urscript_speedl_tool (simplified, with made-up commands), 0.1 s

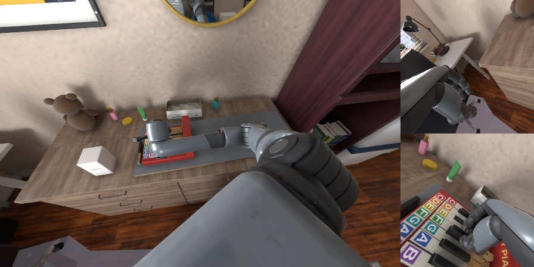R -194 560 400, -1 100 1, -16 -1 99, 7, tips 17 35 123, 24 58 124, 6 58 124, -14 42 57. L -625 470 -69, -1 100 2, 89 2 -45, 23, tips 17 -27 124, 25 -67 125, 6 -67 125, -14 -68 121. Base. Head -38 52. Camera 649, -2 79 61, 100 2 0

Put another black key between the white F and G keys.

right: speedl(in_tool([-0.003, 0.001, 0.010, 0.00, 0.00, 0.00]), a=5)
right: rq_move(255)
right: set_thumb([0.000, 0.000, 0.000])
right: set_index([0.000, 0.000, 0.000])
right: set_middle([0.000, 0.000, 0.000])
right: set_ring([0.000, 0.000, 0.000])
left: speedl(in_tool([0.000, 0.000, 0.000, 0.00, 0.00, 0.00]), a=5)
left: rq_move(193)
left: set_thumb([0.000, 0.000, 0.000])
left: set_index([0.000, 0.000, 0.000])
left: set_middle([0.000, 0.000, 0.000])
left: set_ring([0.000, 0.000, 0.000])
set_base([0.000, 0.000, 0.00])
set_head([0.00, 0.00])
